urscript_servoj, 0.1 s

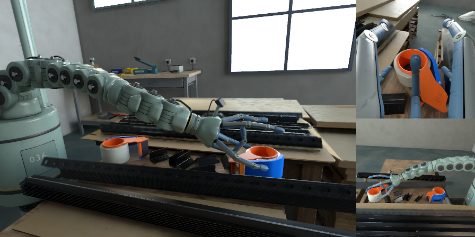R joints -26 31 10 4 -102 -7 -125, 901 281 80, 80 45 -40, 4 -70 -71, 132, tips 0 -100 191, 95 -31 192, 45 62 191, 23 -32 116, -68 -22 192. Torso joints 15. Camera 1040 -325 352, -55 79 -27, 83 56 -5
servoj([-0.4452, 0.5425, 0.1660, 0.0750, -1.7795, -0.1276, -2.1808])
rq_move(70)
set_thumb([0.000, -0.100, 0.191])
set_index([0.095, -0.031, 0.192])
set_middle([0.045, 0.062, 0.191])
set_ring([0.023, -0.032, 0.116])
set_little([-0.068, -0.022, 0.192])
set_torso([0.015])

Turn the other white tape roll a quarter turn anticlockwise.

servoj([-0.4448, 0.5361, 0.1475, 0.0870, -1.7065, -0.0991, -2.2350])
rq_move(71)
set_thumb([0.000, -0.100, 0.192])
set_middle([0.045, 0.062, 0.192])
